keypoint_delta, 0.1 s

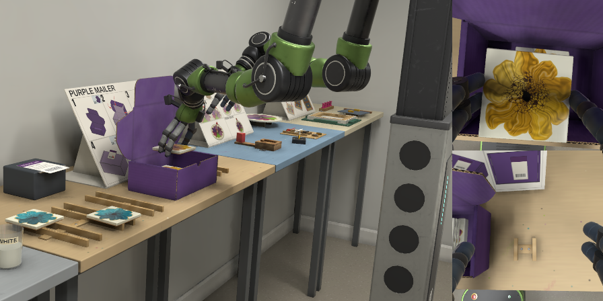R -5 281 1922, -45 88 18, 38 0 93, 116, tips 0 -67 146, 12 66 146, -12 66 146. L -120 367 1688, -33 93 16, 45 1 89, 85, tips 0 51 145, 12 -51 147, -12 -51 147. Base. Camera 491, 1 21 98, 100 -6 0

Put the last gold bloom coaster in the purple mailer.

R500500500t500500500i500500500m500500501 L507500520491499488506500515t500485500i500512500m500512500 B500500500
